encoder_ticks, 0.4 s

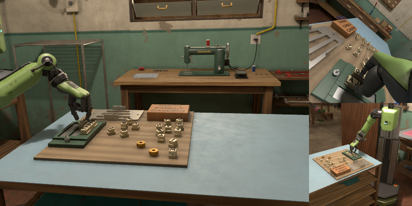R joints -13 29 134 -91 44, 385 -304 68, 0 -7 -100, 86 -50 4, 12, tips 14 28 124, 15 67 126, 7 44 72, -10 41 64. Torso joints 734. Base. Camera 296 -1374 407, 32 91 -27, 94 -34 -3
1900,2383,3571,1016,2546,12,14,28,124,15,67,126,7,44,72,-10,41,64,734,0,0,2048

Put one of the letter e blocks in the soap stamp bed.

1904,2384,3575,1008,2545,13,15,28,124,15,67,126,7,44,74,-10,41,65,734,0,0,2048
